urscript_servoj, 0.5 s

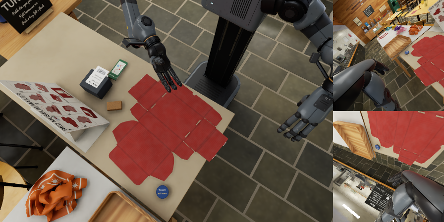R joints 46 68 -54 113 -42 15 -60, 561 4 1197, 41 80 43, 12 42 -90, 96, tips 17 -13 122, 29 106 123, 6 107 125, -18 107 121. L joints -4 64 37 132 72 -98 24, 438 419 1179, 0 0 -100, -100 0 0, 96, tips 17 13 122, 29 -106 123, 6 -107 125, -18 -107 121. Torso joints 702. Base. Camera 837 245 1821, -26 -24 -93, -61 80 -4
servoj([0.8004, 1.1853, -0.9439, 1.9702, -0.7318, 0.2689, -1.0433]) # right
rq_move(0) # right
set_thumb([0.017, -0.013, 0.122]) # right
set_index([0.029, 0.106, 0.123]) # right
set_middle([0.006, 0.107, 0.125]) # right
set_ring([-0.018, 0.107, 0.121]) # right
servoj([-0.0646, 1.1193, 0.6490, 2.3116, 1.2590, -1.7129, 0.4181]) # left
rq_move(0) # left
set_thumb([0.017, 0.013, 0.122]) # left
set_index([0.029, -0.106, 0.123]) # left
set_middle([0.006, -0.107, 0.125]) # left
set_ring([-0.018, -0.107, 0.121]) # left
set_torso([0.702])
set_base([0.000, 0.000, 0.0000])

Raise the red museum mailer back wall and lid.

servoj([0.3818, 1.3556, -0.8531, 2.0978, -0.1132, -0.4290, -0.5870]) # right
servoj([-0.0626, 1.1216, 0.6482, 2.3083, 1.2593, -1.7126, 0.4172]) # left
set_base([0.000, 0.000, 0.0002])
